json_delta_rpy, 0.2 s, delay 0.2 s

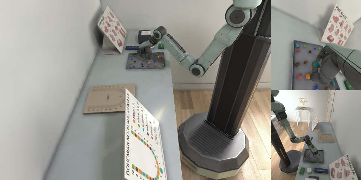R 233 -554 40, -1 0 -100, 17 -99 0, 12, tips 22 34 128, 23 77 131, 8 53 80, -14 50 72. Base. Camera 1071 451 859, -44 -62 -65, -77 63 -8

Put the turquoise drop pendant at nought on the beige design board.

{"arm": {"position": {"x": 22.3, "y": 15.7, "z": 3.1}, "rotation": {"roll": 0.1, "pitch": -0.1, "yaw": 8.0}, "grip": 0.08}}
